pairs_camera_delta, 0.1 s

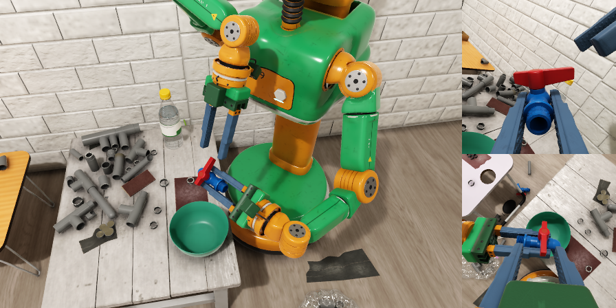R -35 -14 698, -22 86 47, -73 -46 50, 40. L -48 50 761, -73 -48 48, 54 -84 -1, 28. Camera 839, 0 -66 -75

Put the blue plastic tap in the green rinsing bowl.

R: position x=+10 y=-6 z=-12 rotation rx=+1.1 ry=+2.4 rz=+7.2 | L: position x=+5 y=-7 z=-8 rotation rx=+4.1 ry=+3.2 rz=+5.1 grip=-28
